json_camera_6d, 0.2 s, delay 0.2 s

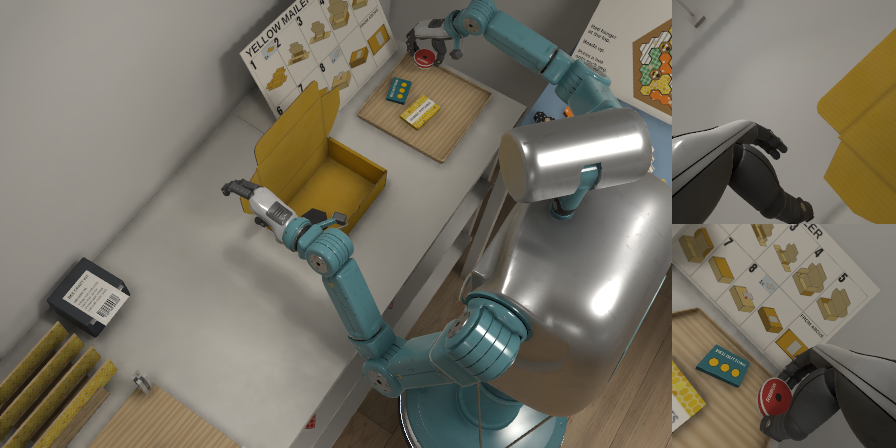R 222 -419 1920, -1 47 88, -82 -51 26, 49, tips 15 13 124, 22 78 125, 4 77 125. L -177 -38 1508, -59 -3 81, 57 69 44, 73, tips 15 -3 124, 21 -91 126, 4 -91 125. Base. Camera 2365, 1 -47 -88
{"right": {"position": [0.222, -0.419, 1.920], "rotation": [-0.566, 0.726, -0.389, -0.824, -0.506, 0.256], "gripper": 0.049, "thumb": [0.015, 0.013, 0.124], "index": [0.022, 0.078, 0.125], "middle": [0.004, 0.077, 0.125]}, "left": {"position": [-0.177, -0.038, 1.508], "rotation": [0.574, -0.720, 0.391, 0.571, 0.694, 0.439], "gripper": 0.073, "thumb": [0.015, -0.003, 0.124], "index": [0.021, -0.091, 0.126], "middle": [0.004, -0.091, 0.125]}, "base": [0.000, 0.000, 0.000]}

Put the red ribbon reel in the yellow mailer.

{"right": {"position": [0.177, -0.378, 1.834], "rotation": [-0.427, 0.796, -0.429, -0.904, -0.382, 0.191], "gripper": 0.034, "thumb": [0.016, 0.026, 0.123], "index": [0.021, 0.068, 0.124], "middle": [0.004, 0.072, 0.124]}, "left": {"position": [-0.177, -0.038, 1.508], "rotation": [0.574, -0.720, 0.391, 0.571, 0.694, 0.439], "gripper": 0.073, "thumb": [0.015, -0.003, 0.124], "index": [0.021, -0.091, 0.125], "middle": [0.004, -0.091, 0.125]}, "base": [0.000, 0.000, 0.000]}
